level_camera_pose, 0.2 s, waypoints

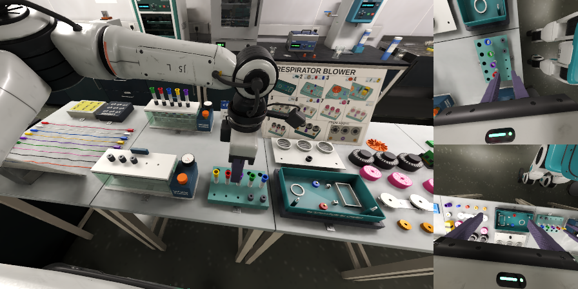R 415 149 106, 0 100 0, -99 0 16, 128. L 51 347 237, -2 100 0, -13 0 -99, 32. Base. Head 9 46. Camera 516, 0 71 70, 100 0 0
R604537277500600500401500516128 L513587309498600500487500401032 B500500500 E500500

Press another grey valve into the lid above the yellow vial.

L524595307499600500487500401032
